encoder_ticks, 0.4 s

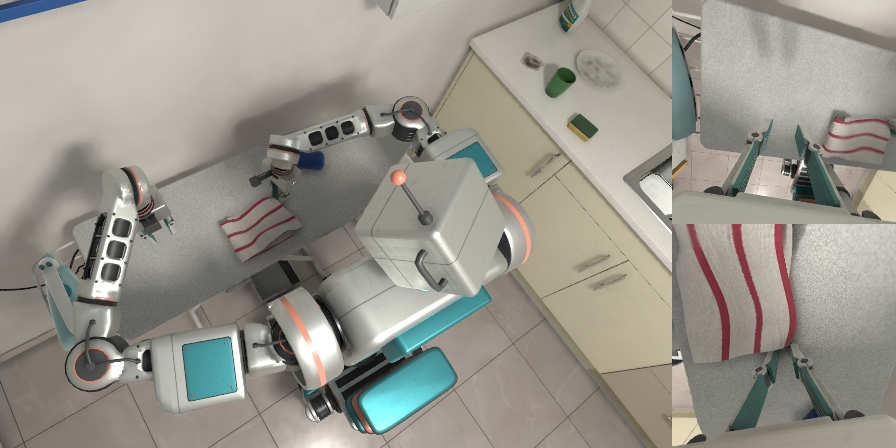R joints 96 -2 -102 80 -112 93 -54, 506 74 899, 2 0 -100, 96 29 2, 23. L joints 90 72 -74 108 -126 125 -3, 479 431 1030, 1 -9 -100, 5 -99 9, 41. Torso joints 289. Camera -42 426 2141, 28 -34 -90, -50 -85 17
3136,2029,883,2957,771,3110,1430,23,3068,2863,1207,3279,612,3472,2012,41,289

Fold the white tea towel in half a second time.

3144,2033,886,2949,778,3115,1416,40,3068,2863,1207,3279,612,3473,2012,41,289
